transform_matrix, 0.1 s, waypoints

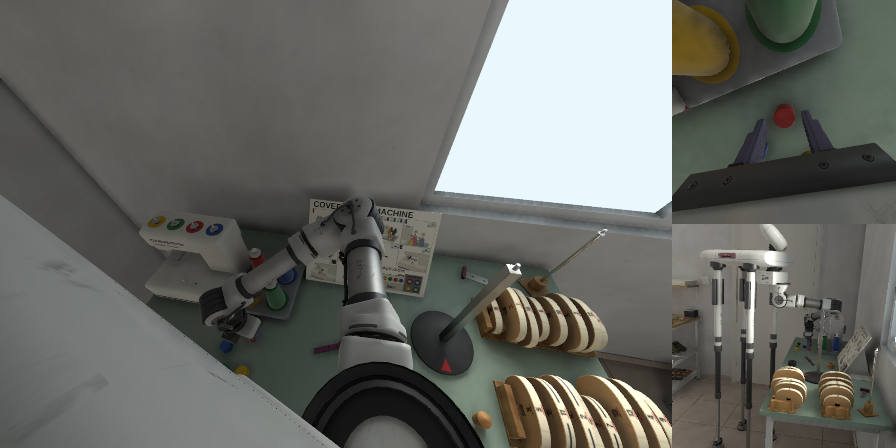R 324 374 778, 9 2 -100, 18 -98 0, 48. Base. Head 29 46. Camera 241 38 1479, 61 33 -72, 48 -88 0
matrix: 0.980 0.182 0.087 0.324 0.181 -0.983 0.018 0.374 0.089 -0.002 -0.996 0.778; gripper: 0.048
base: 0.000 0.000 0.000
head: 0.499 0.798

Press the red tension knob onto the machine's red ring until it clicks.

matrix: 0.979 0.183 0.087 0.324 0.182 -0.983 0.019 0.374 0.089 -0.003 -0.996 0.766
